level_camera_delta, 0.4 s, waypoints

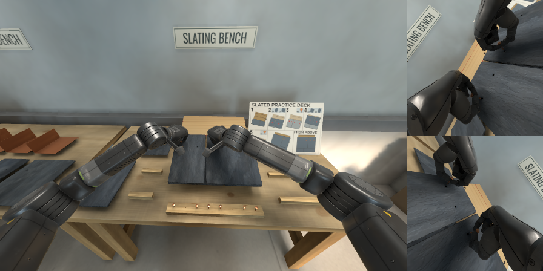R 52 397 511, 8 90 42, -51 -33 80, 0, tips 17 36 106, 19 51 108, 7 43 69, -10 41 61, -21 41 55. L -105 396 517, -4 91 41, -56 32 -76, 0, tips 18 -37 106, 19 -51 108, 7 -44 68, -10 -41 60, -22 -40 55. Base. Head 3 28. Camera 1330, 0 56 83, 100 1 0

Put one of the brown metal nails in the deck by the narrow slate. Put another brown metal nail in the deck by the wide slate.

R500508503500500500500t500501499i500498499m500500500r500500500l500499500 L501509503t501498499i501502498m500500500r500500500l500501500 B500500500
